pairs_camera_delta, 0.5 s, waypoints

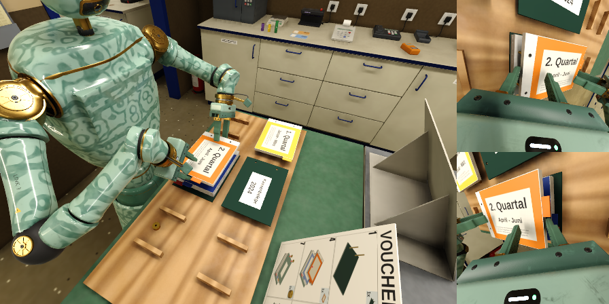R -122 51 664, 35 33 88, -30 93 -23, 52. L -27 -55 772, -10 97 23, -45 16 -88, 51. Base. Camera 609, 2 -70 -72

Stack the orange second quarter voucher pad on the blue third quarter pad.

R: position x=+1 y=+3 z=+9 rotation rx=+1.0 ry=+0.2 rz=-0.4 grip=-2 | L: position x=-4 y=+9 z=+4 rotation rx=-1.0 ry=-0.2 rz=+0.8 grip=-2 | base forward=+0 left=+0 turn_left=+0.0
